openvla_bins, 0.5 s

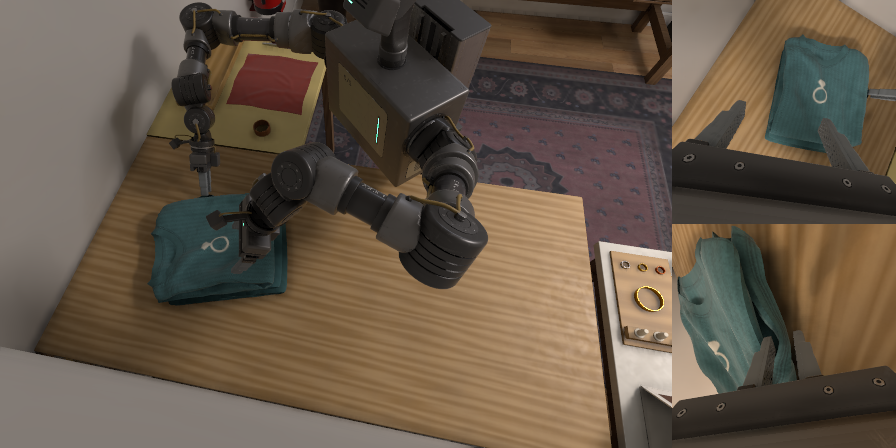R -393 -104 1147, -6 91 41, -5 -41 91, 24. L -203 47 787, -52 44 74, -11 -89 45, 90. Base. Camera 1016, -3 -46 -89

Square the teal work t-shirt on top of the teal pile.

128 137 133 129 127 127 56 128 128 128 128 128 128 208 128 128 128
